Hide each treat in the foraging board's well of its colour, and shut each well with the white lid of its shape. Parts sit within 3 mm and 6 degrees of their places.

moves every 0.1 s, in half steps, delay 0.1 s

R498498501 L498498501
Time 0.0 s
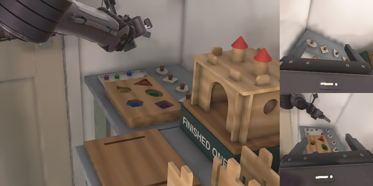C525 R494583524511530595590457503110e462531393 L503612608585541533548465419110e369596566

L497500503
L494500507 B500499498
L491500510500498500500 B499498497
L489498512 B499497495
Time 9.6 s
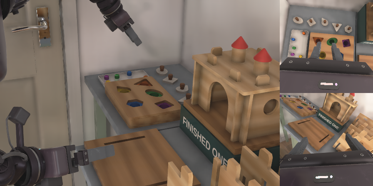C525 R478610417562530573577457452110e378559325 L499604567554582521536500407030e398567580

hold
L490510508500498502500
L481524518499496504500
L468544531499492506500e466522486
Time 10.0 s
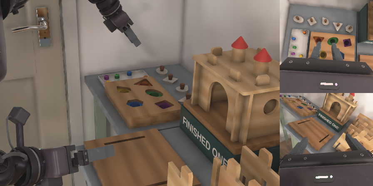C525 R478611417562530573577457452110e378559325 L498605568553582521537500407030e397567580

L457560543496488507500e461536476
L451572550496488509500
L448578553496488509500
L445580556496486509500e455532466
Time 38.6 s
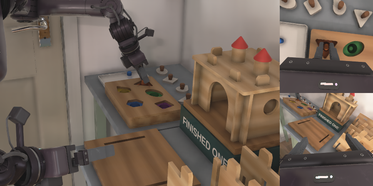C525 R478610417562530573577457452110e378559325 L507645582538591516539500408017e407579578

hold
hold
L498496500500500500506
hold
hold
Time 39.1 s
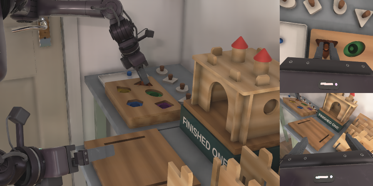C525 R478610417562530573577457452110e378559325 L507646582538591516539500408022e407579578

hold
hold
hold
hold
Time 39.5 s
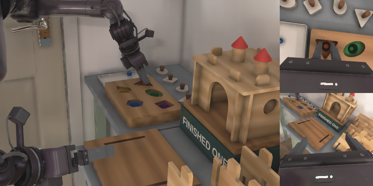C525 R478611417562530573577457452110e378559325 L507646582538591516539500408023e407579578

hold
L498486500
L495474505500498500507
L488478524500490500500
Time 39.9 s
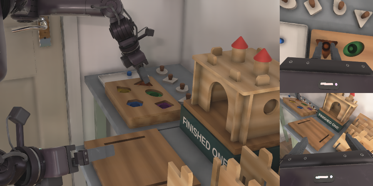C525 R478611417562530573577457452110e378559325 L507643583538591516539500408023e407579578

L479488544500478500500
L474494555500460500500
L474498555500446500500
L476498556500438500500
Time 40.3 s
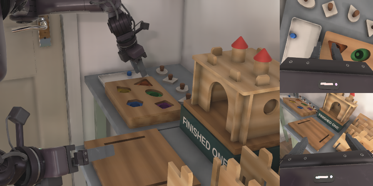C525 R478610417562530573577457452110e378559325 L503642592533591524559500419030e405579578

L476500554498438501500
L475500553498438501500e532474512
L474500555500436500500e537460515
L474502555500436500500e540462514
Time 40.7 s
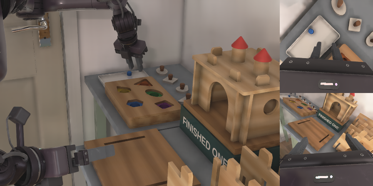C525 R478610417562530573577457452110e378559325 L497642606516592536592500460030e412575580

L475504553500438500500e544456513
L476508548500440500500e549454510
L480512540498444500500
L487510526498456500500
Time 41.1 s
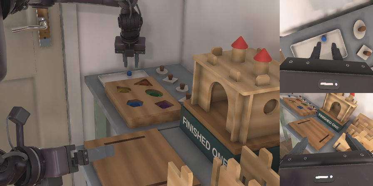C525 R478610417562530573577457452110e378559325 L493644616501592539600500500030e419568582

L492510515500472500500
L495504505500486500500
L496500499500496500500
hold
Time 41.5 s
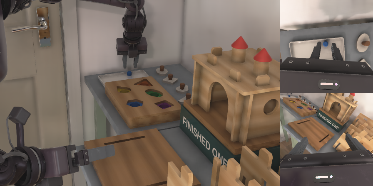C525 R478611417562530573577457452110e378559325 L492646619493592538598500518030e427563582

hold
L495504503
L494512507
L494520507
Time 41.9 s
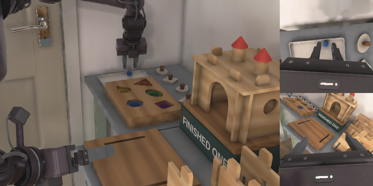C525 R478611417562530573577457452110e378559325 L491648620493592538598500518030e427563582

L497522505502500500497
L495520503
L496512499
hold
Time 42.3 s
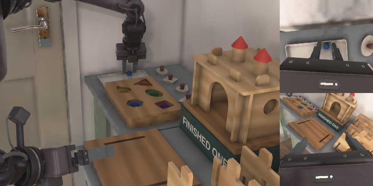C525 R478611417562530573577457452110e378559325 L491653621493592539598500518029e429561582

hold
L498498500500502498497
hold
L496498499500500500497
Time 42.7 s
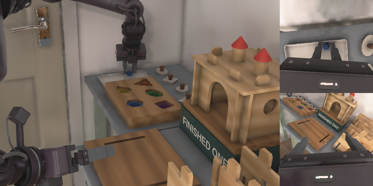C525 R478610417562530573577457452110e378559325 L491653621494592539599500517024e428562582

hold
L499496498500500500497
hold
L496498499500500500497
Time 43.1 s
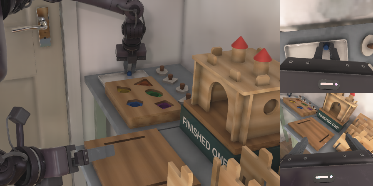C525 R478611417562530573577457452110e378559325 L491653621493592539598500517018e428562582

L496496499
L499482498
L498466493
L498450473500508500500
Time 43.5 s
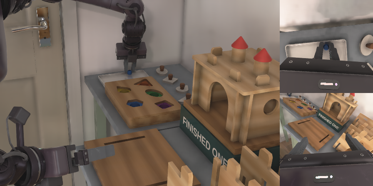C525 R478611417562530573577457452110e378559325 L492651621493592539598500517017e428562582

L500442451500516500500
L504456425500528500500e472498504
L507476403500538500500e478482505
L508492393500542502500e487488503
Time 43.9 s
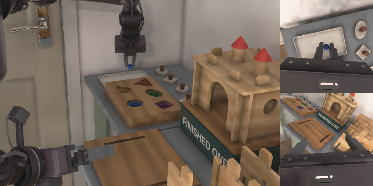C525 R478610417562530573577457452110e378559325 L492641608500592539600500501017e421565582

L508498391500542500500e492498500
L510500391500542500500
L508500391498544500500
L508500391498544500500
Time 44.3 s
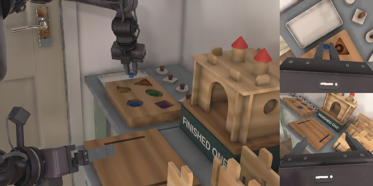C525 R478611417562530573577457452110e378559325 L495640581514592537594500465017e419564583

L508500391500542502500
L510498391500544502500
L510498391498544500500
L508500399498538500500
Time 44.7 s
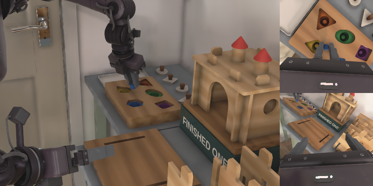C525 R478611417562530573577457452110e378559325 L498641558525592531577500437017e426560582

L505504411498530500500
L504516435500518500500
L501528461500508500500e559456486
L500528484498504500500e538468487
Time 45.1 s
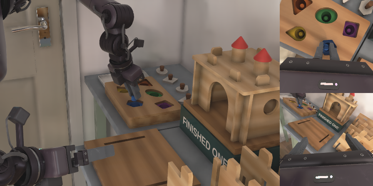C525 R478610417562530573577457452110e378559325 L499644543529592527567501425017e439550580

L497522497e517484496
L500510502e505494497
Le504500501
hold
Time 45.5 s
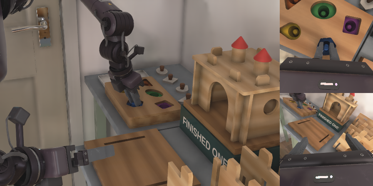C525 R478610417562530573577457452110e378559325 L499647543529592526566500425017e441548579

hold
hold
L500498502500500500506
hold
hold
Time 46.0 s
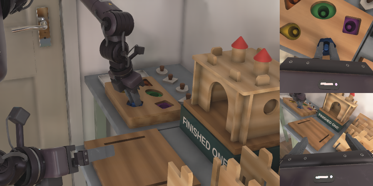C525 R478611417562530573577457452110e378559325 L499647543529592526566500425017e441549579

L498498500
hold
hold
hold
